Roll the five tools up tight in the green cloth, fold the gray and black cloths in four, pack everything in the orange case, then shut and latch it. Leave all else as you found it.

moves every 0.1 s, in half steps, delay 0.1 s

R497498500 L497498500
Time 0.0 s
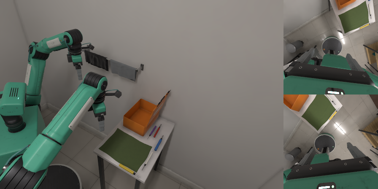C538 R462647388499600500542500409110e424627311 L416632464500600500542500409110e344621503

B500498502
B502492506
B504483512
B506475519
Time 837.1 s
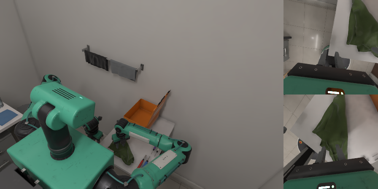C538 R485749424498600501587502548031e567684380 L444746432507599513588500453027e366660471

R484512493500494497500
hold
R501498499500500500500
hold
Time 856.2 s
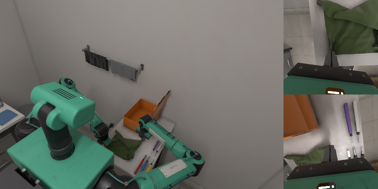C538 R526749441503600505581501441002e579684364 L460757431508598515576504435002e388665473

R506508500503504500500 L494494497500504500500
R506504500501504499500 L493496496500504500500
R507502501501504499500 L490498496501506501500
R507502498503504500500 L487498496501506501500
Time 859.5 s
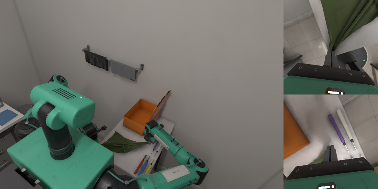C538 R538756441506599512567505426002e583687356 L444756428509598515553509416002e376661472

R496524499501502499500 L504516501
R496522499501502499512 L504514498499500501512
R497514497 L503508497
hold
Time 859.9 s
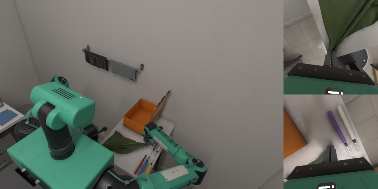C538 R537761441507599513567505426004e582689357 L445759428508599515553509416012e377663473

R497498497
R497498497500500500514 L499498499500500500514
R499498499
R499494499 L500496497501498499500
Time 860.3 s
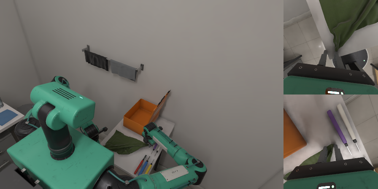C538 R537762441507599513567505426028e582689357 L445759428508599515553508416028e378663473

R494478500497494500500 L504482496501492499500
R490460502497488500500 L507466496499488499500
R489452503497484500500 L510458496499486499500
R490452502496484499503 L508458494499486499503
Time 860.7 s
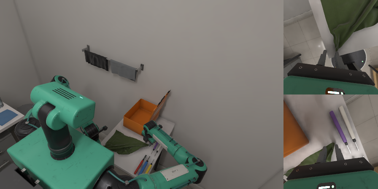C538 R536757441506599512570504429028e582687358 L446756428508599515558508419028e378662473

R489450503496486499500e499474516 L510458493500486497500
R486454503497486500500e498474517 L511462494500484497500
R468470513497488500500e487482531 L525476494500484497500
R450488524496490502500 L541490492500484497500
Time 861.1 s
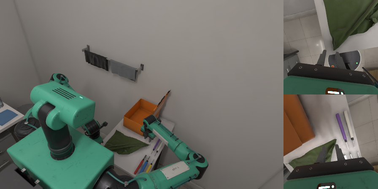C538 R533747442505599510578502437031e582682360 L448747426508598515567506426031e378658473

R440494528496490502500 L547498492500482497500e552506503
R438494530497490500500 L547498492501482496500e551506502
R437494528497492500500 L545496491501482496500e547508500
R438494527496492502503 L546496489500482494500
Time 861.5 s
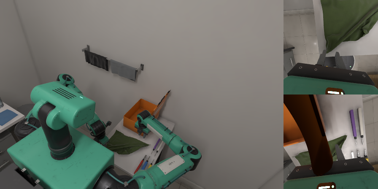C538 R521745448504600507583501444031e575681371 L458746425508598517576504435031e389659473

R438492527497490503500 L548498490500482494500
R440492528499490501500 L547496492500484497500
R440494528497492500500 L545496491500484497500
R438496527496494502500 L547498492501484496500
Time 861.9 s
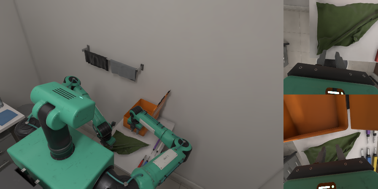C538 R508744455502600505586500449034e566682381 L468745424509598517584502446031e399661473

R441504521496504502500 L547504498501490496500
R444514515496516502500e454508534 L547506500504496496500
R444518513494522503500 L547508503
R445518511496524504500 L547510503504500498500
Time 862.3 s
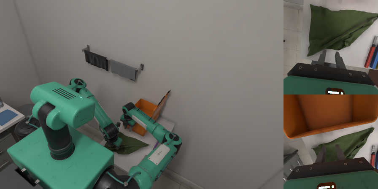C538 R495746460502600501585499447034e555683390 L479746423510598519589500454031e409663471

R445518511496522504500 L547512503506500497500
R447518512494522503500 L547510503506502497500
R445516514494522503500 L547508503504502496500
R448516511494520503500 L544508503503500497500
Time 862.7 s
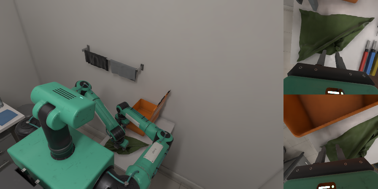C538 R483750464499600496574498432034e544687396 L489749424511597523588501453031e417666469

R468510505499514501500 L527506501
L508500497501500499500
L500498497
hold
